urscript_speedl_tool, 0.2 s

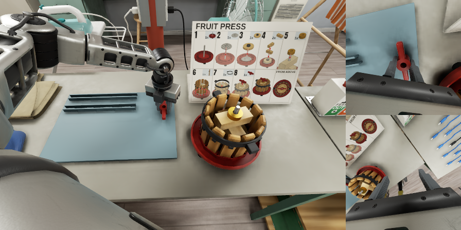R 471 221 275, 0 100 0, 90 0 -44, 80. L -34 493 422, -1 100 0, 93 0 -36, 31. Base. Head 26 52. Camera 523, 0 78 62, 100 0 0

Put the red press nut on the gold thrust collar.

speedl(in_tool([0.000, 0.000, 0.000, 0.00, 0.00, 0.00]), a=5) # right
rq_move(70) # right
speedl(in_tool([-0.001, 0.000, -0.006, -0.02, 0.00, 0.00]), a=5) # left
rq_move(255) # left
set_base([0.000, 0.000, 0.00])
set_head([0.00, 0.00])
